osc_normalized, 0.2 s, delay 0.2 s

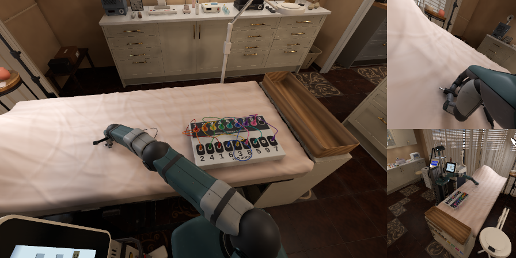R 685 512 -3, -8 28 -96, 96 28 1, 1, tips 18 34 106, 19 56 107, 7 45 64. Base. Head -12 49. Camera 16 157 798, 64 -14 -75, -21 -98 0

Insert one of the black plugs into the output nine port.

[-0.009, -0.009, 0.082, -0.041, -0.011, 0.056, 1.00, 0.000, 0.000, 0.000, 0.000, 0.000, 0.000, 0.000, 0.000, 0.000, 0.000, 0.000, 0.000, 0.000, 0.000]
